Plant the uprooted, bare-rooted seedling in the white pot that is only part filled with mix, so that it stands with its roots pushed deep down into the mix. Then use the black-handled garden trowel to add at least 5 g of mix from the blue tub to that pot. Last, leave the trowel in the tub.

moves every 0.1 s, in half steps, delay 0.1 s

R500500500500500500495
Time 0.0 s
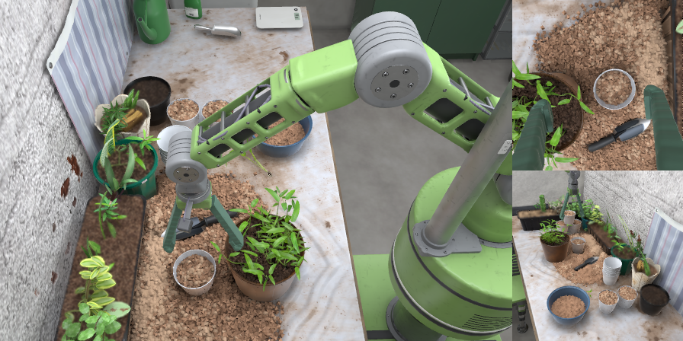C552 R467745381500600500400500497140e547608383

R502492504500498500500
R504480512500496500475
R508460524498494499500
R510442538498490496463
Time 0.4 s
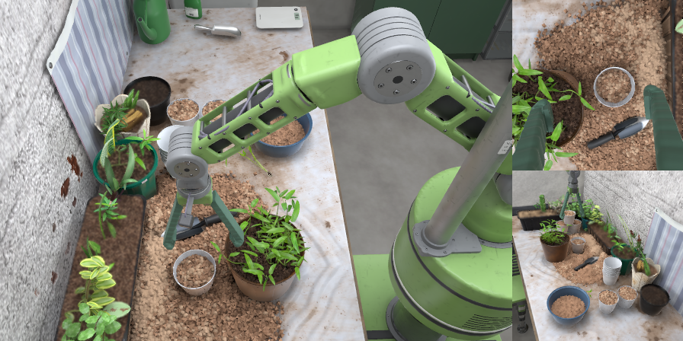C552 R468742382500600500400500495137e548607383

R513446557498486496500
R512468571498484496466
R511496584498484496500
R510518593499486494473
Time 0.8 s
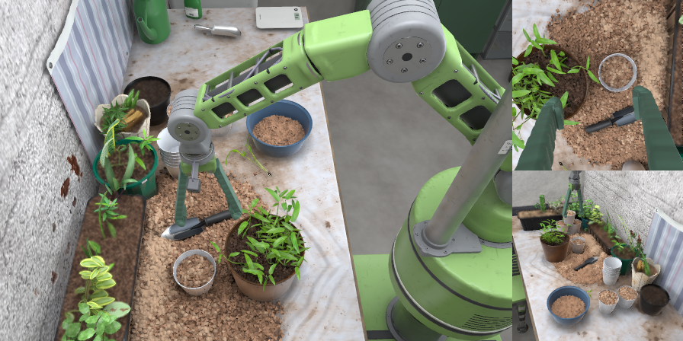C552 R471732396502600498401501484103e553602390

R509528598499486494500
R508528599498486496480
R511530599499486497500
R512530597499484497484
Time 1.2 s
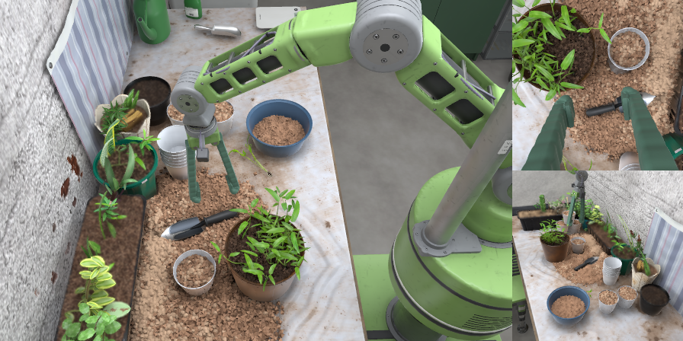C552 R473738418506600496404504473071e550607401

R512534593499484497500
R512536593499486497484
R516540588499486497500
R518546584499484497493
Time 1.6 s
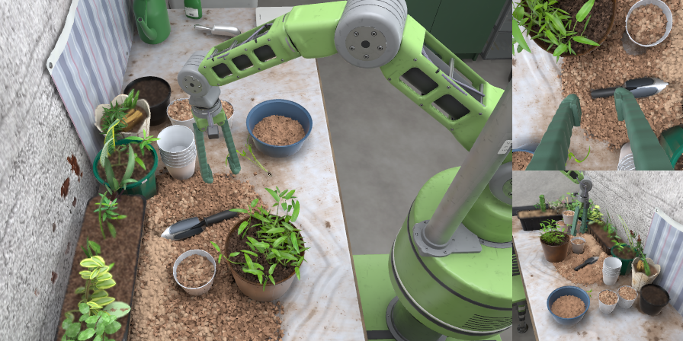C552 R476746438509599495408506462050e548614413

R520552581499484497500
R524556579499486497496
R527560574501486498500
R528564569501486498496
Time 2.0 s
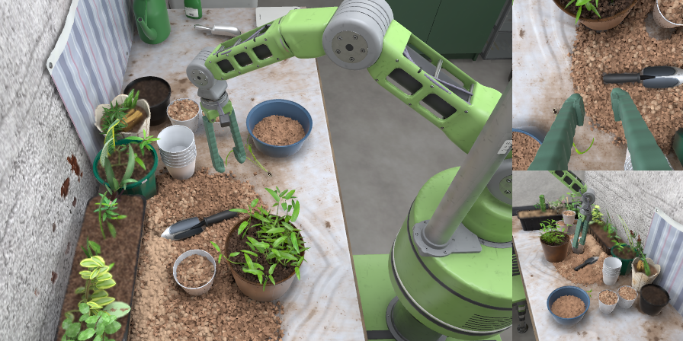C552 R481758456512599494413508452043e546625424

R529568568499484497500
R530572566499484497496
R531574564499486497500
R532572563499486497496
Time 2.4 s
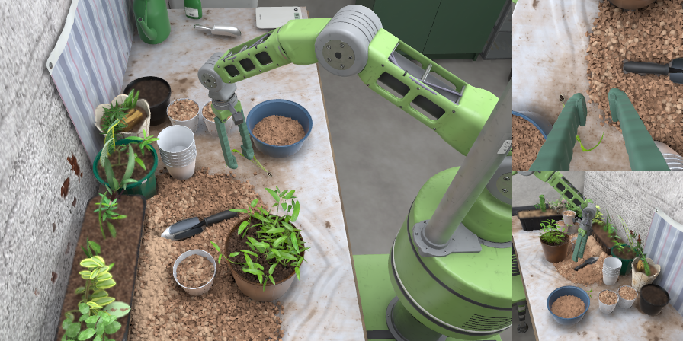C552 R488773471515599494419509441035e545637434

R532574563499484497500
R533574566501484498496
R530568559501486498500
R526558551501488498500
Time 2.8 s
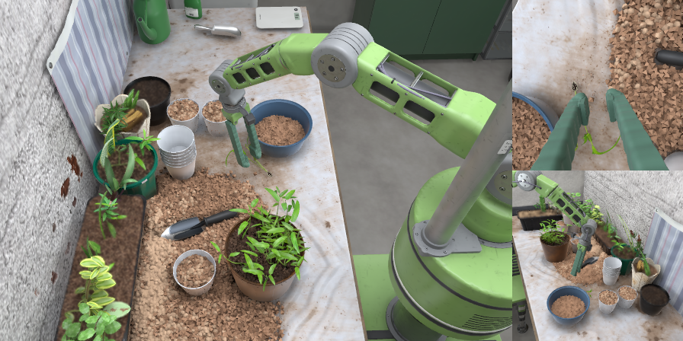C552 R495789485519598494427510432027e545653443

R519544539501492498500
R512528525500494500500
R507514512
hold
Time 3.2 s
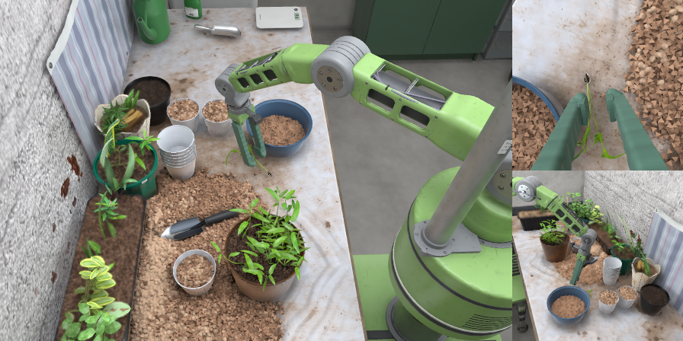C552 R499798493520598494431510428027e547664448

hold
R499502502
R501508503503500499500
R505514503503498499497
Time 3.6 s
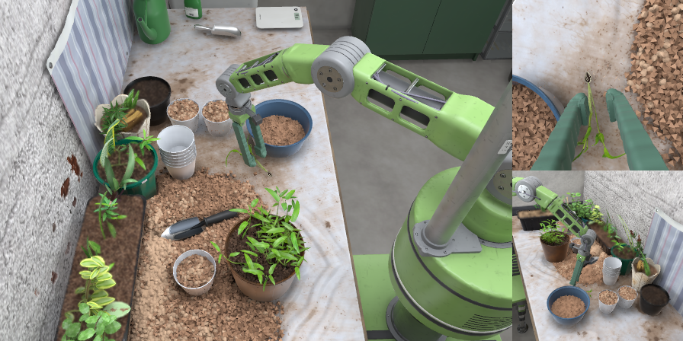C552 R499798493520598495431510428027e547665448

R509526508506496499500
R513538513507496500495
R513544513507496500500
R511542512506496499500
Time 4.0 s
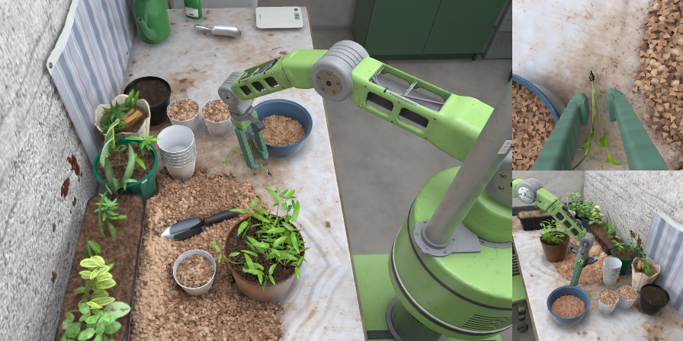C552 R501805495520598499433513427027e547667448

R509538508
R506530506
R502520504502500501500
R501510503
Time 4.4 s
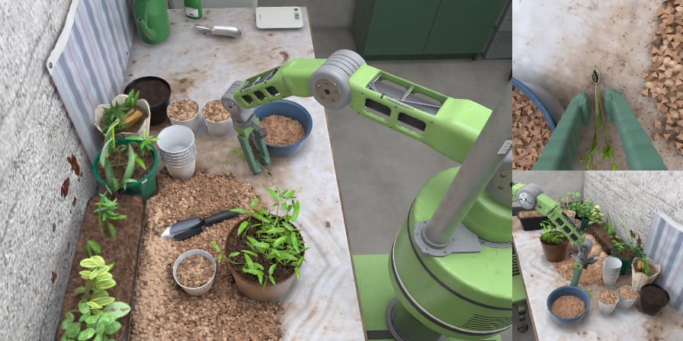C552 R503813497521598501434515426022e547674448

R500506500
hold
hold
R500500500500500500477
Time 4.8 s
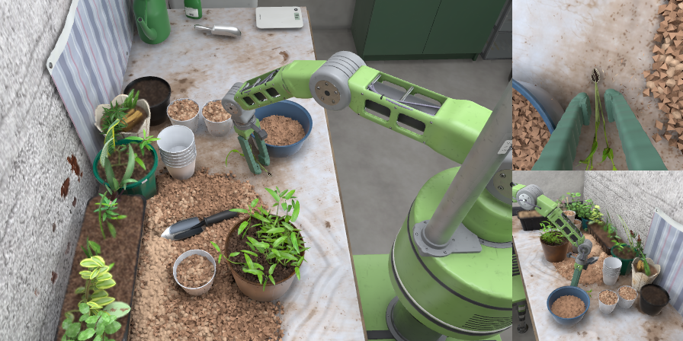C552 R503814497521598502434515426022e547675449

hold
hold
hold
hold
hold
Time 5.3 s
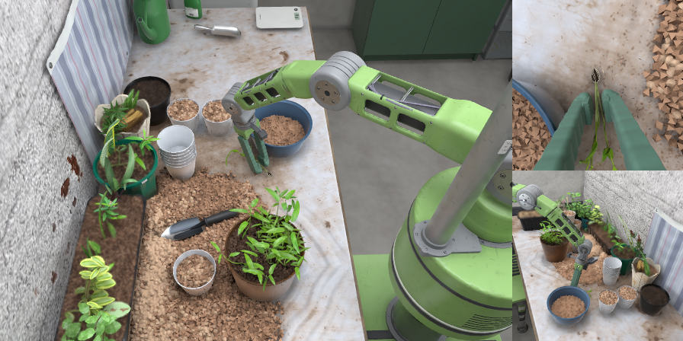C552 R503814497521598502434515426010e547675449

hold
hold
hold
hold
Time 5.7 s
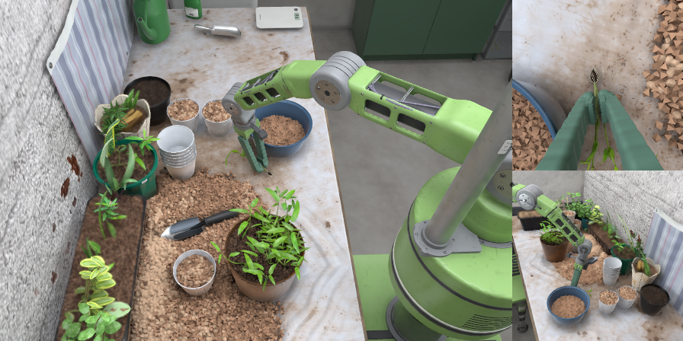C552 R503814497521598502434515426002e547675449

R505488496500498500500
R510474492500494500500
R523466484500488500500
R539466474501482498500
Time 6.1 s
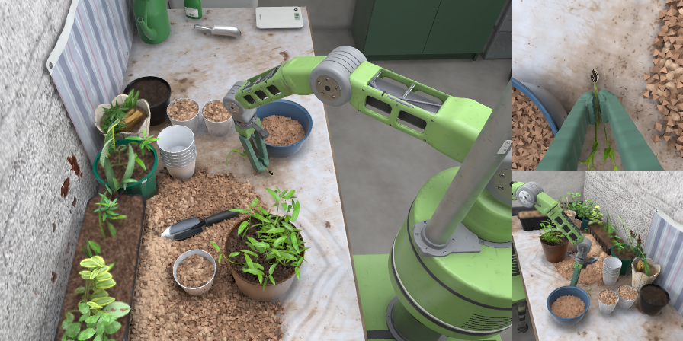C552 R504811496520598503436515425002e547670448

R560478461501476498500
R574494451498470499500
R575506449497468498500
R569510455498472496500
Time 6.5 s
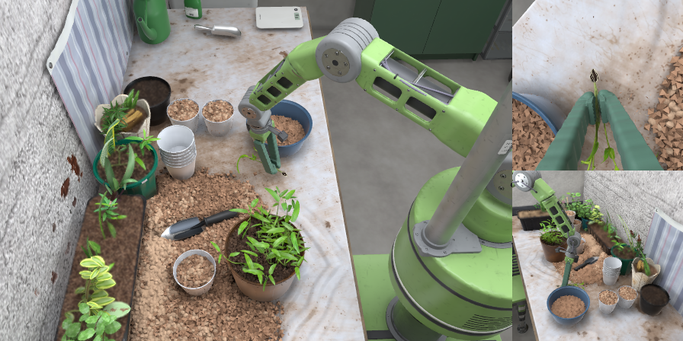C552 R516807488518598507451516414002e548650446

R552514465499478497500
R536520476499482497500
R522522486498488499500
R513522492498492499500
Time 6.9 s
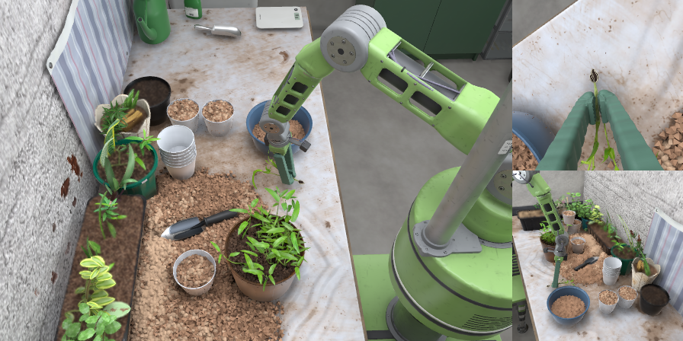C552 R528810480518598510467516407002e549644445

R508516496
R504512498500498500500
R501506498500498500500
hold
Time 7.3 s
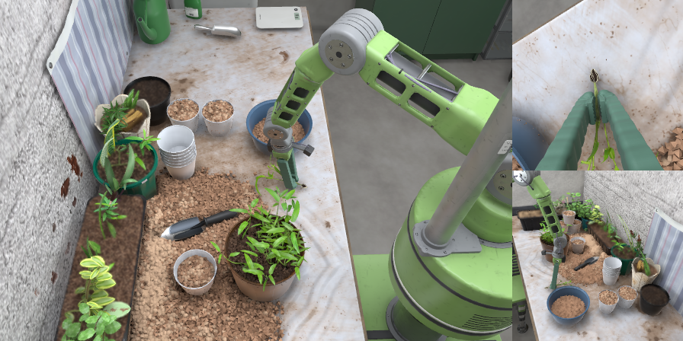C552 R530814479518598510471515405002e549646445

hold
hold
hold
R500500500500500500522
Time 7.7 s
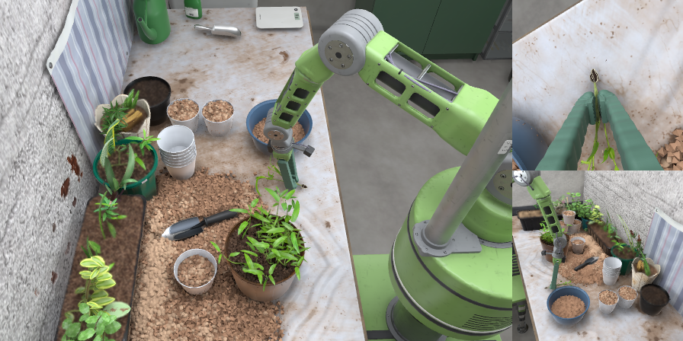C552 R530814479518598511472515405002e549646445

hold
hold
hold
hold
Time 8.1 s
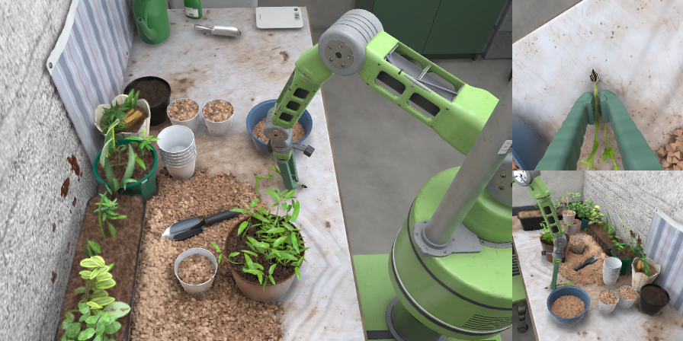C552 R530814479518598511472515405013e549646445

hold
hold
R500498500499500497500
R500498500496500495500
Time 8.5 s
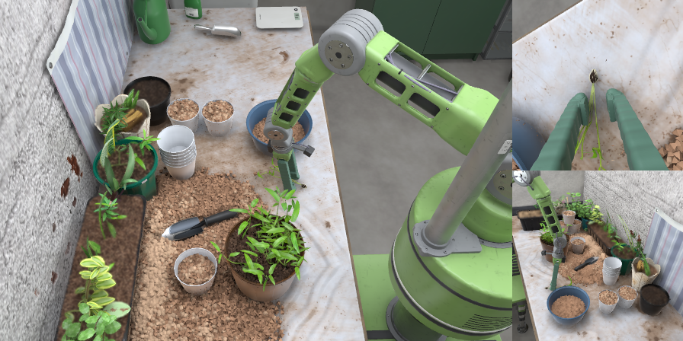C552 R530814479518598511472515405028e549646445

R499496502492500487500
R498494503487500479500
R496496499482498476500
R496498499480498472500
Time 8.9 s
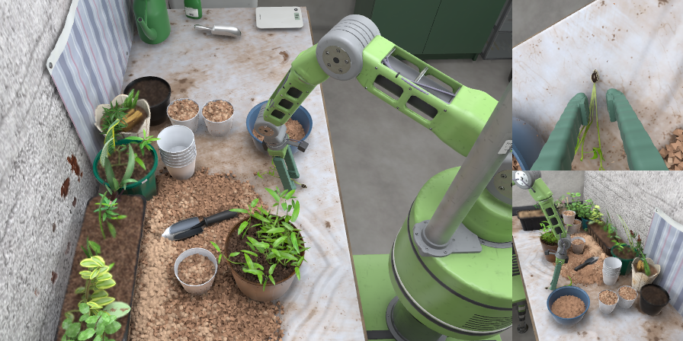C552 R530813479527596505473512404028e547651446

R497500501480498472500
R496504499482500473500
R498506499487500479500
R500506500492498487500
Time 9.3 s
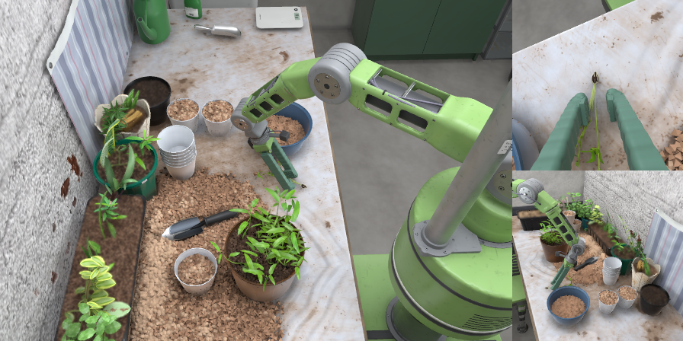C552 R529813479546588491476503403028e545671446

R500502500496498492500
hold
hold
hold
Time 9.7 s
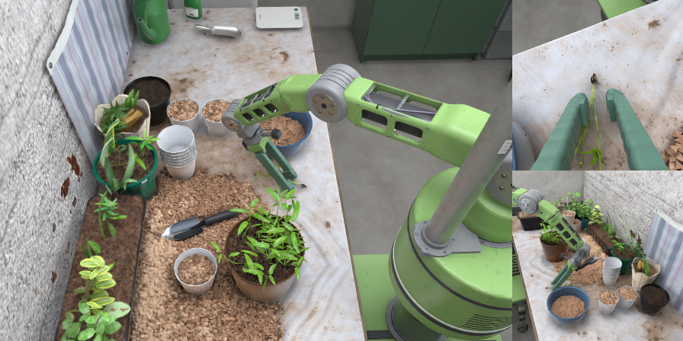C552 R529813479553584487477500403028e545682446

hold
hold
hold
hold
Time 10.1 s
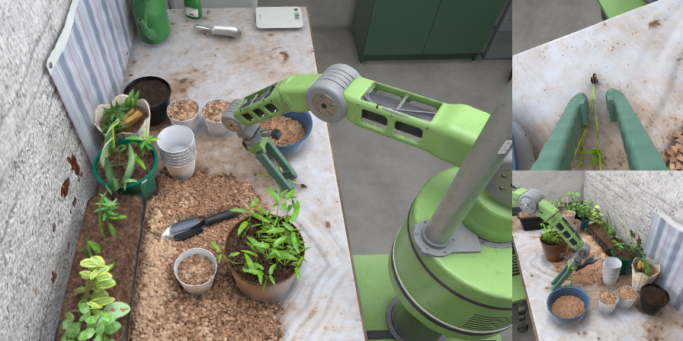C552 R529813479552584488477500403028e545682446

hold
hold
hold
hold
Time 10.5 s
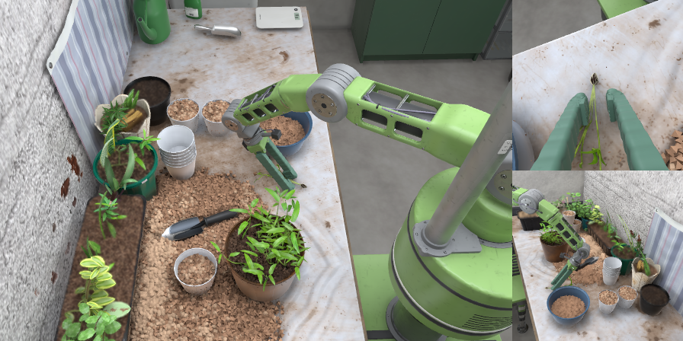C552 R529813479552584488477500403028e545682446

hold
hold
hold
hold
